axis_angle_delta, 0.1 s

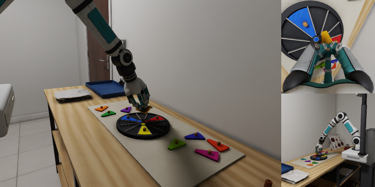R 666 20 100, 42 -2 -91, 62 -72 31, 8, tips 0 -12 147, 12 -4 148, 7 10 147, -7 9 147, -11 -4 148. Base. Camera 244 -625 386, 52 81 -28, 85 -53 3

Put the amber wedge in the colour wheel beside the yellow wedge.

position: -0.2 -5.3 -0.7; rotation: 0.03 0.65 -0.76 11.5; gripper: 0.0; thumb: 0.0 0.6 -0.3; index: -1.0 0.2 -0.6; middle: -0.5 -0.6 -0.4; ring: 0.6 -0.9 -0.6; little: 1.0 0.3 -0.6
base: 0.0 0.0 0.0
